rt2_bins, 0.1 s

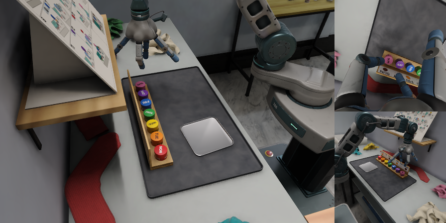R 608 -265 161, 1 0 -100, 40 91 0, 47, tips 0 -33 158, 120 0 142, 0 33 158, -120 0 142. Base. Camera 746 526 650, -20 -70 -69, -96 28 -1

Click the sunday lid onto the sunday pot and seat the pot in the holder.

0 111 129 132 128 128 128 180 128 128 128 128 128 128 128 128 128 128 128 128 128 128 128
